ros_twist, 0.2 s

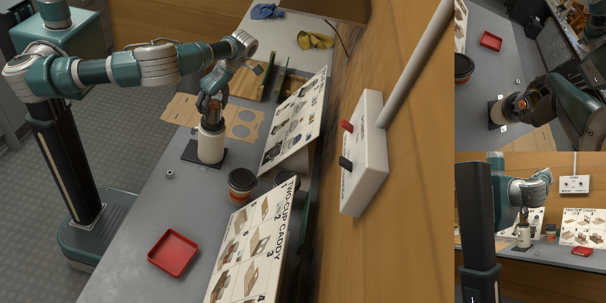R 489 77 228, 0 -1 -100, -63 -77 1, 50, tips 17 14 125, 24 78 125, 6 79 126, -10 41 57, -21 41 52. Base. Camera 690 -745 912, -12 68 -72, 96 25 8

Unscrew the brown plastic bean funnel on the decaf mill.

twist: {linear: {x: -0.003, y: 0.000, z: -0.005}, angular: {x: 0.03, y: 0.01, z: 2.02}}
gripper: {position: 0.035}
thumb: {thumb_x: 0.000, thumb_y: 0.000, thumb_z: 0.000}
index: {index_x: 0.000, index_y: 0.000, index_z: 0.000}
middle: {middle_x: 0.000, middle_y: 0.000, middle_z: 0.000}
ring: {ring_x: 0.000, ring_y: 0.000, ring_z: 0.000}
little: {little_x: -0.004, little_y: 0.009, little_z: -0.008}
cmd_vel: {linear: {x: 0.000, y: 0.000}, angular: {z: 0.00}}
